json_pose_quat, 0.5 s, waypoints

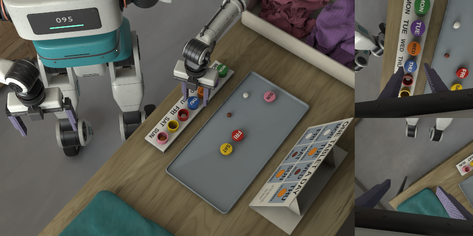R 465 -57 283, 0 0 -100, 0 100 0, 128. L 296 368 70, 0 0 -100, 43 90 0, 56. Base. Camera 1179 257 1562, -48 3 -88, 11 99 -3
{"right": {"position": [0.465, -0.057, 0.283], "rotation": [0.000, 0.000, 1.000, 0.000], "gripper": 0.128}, "left": {"position": [0.296, 0.368, 0.070], "rotation": [0.002, 0.219, 0.976, -0.001], "gripper": 0.056}, "base": [0.000, 0.000, 0.000]}

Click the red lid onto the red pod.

{"right": {"position": [0.465, -0.057, 0.282]}, "left": {"position": [0.396, 0.471, 0.052], "rotation": [0.001, 0.219, 0.976, -0.001]}}
